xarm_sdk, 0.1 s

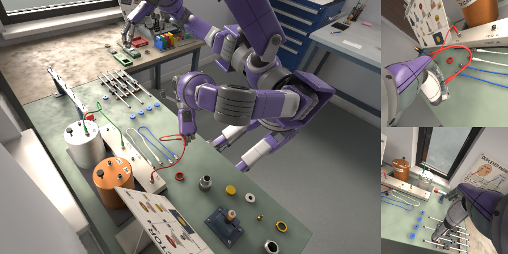R 472 -292 315, -2 14 -99, 99 14 0, 96, tips 15 -12 123, 21 106 124, 4 106 125, -13 107 122. L 421 41 60, -13 4 -99, -33 -94 0, 2, tips 18 -35 106, 18 -58 108, 6 -45 63, -10 -43 55. Base. Camera 713 503 720, -38 -57 -73, -88 45 11
right.set_servo_cartesian([471.6, -291.6, 314.9, 179.8, -7.9, 98.0])
right.set_gripper_position(850)
right.move_thumb(15.0, -12.0, 123.1)
right.move_index(21.1, 105.7, 124.2)
right.move_middle(4.0, 106.2, 125.3)
right.move_ring(-12.5, 106.7, 121.6)
left.set_servo_cartesian([421.0, 41.4, 60.3, 179.8, 7.7, -19.4])
left.set_gripper_position(15)
left.move_thumb(18.1, -34.5, 105.7)
left.move_index(18.3, -57.9, 107.6)
left.move_middle(6.3, -44.6, 62.8)
left.move_ring(-9.9, -43.4, 55.4)
base.move(0.0, 0.0, 0.0)

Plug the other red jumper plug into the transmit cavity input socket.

right.set_servo_cartesian([471.8, -291.5, 315.0, 179.9, -7.9, 98.0])
right.move_thumb(14.9, -11.9, 123.1)
left.set_servo_cartesian([445.6, 53.1, 86.3, 180.0, 2.7, -17.9])
left.set_gripper_position(0)
left.move_thumb(18.1, -42.5, 102.7)
left.move_index(19.8, -50.4, 103.6)
left.move_middle(6.4, -44.7, 62.8)
left.move_ring(-9.8, -42.8, 55.7)
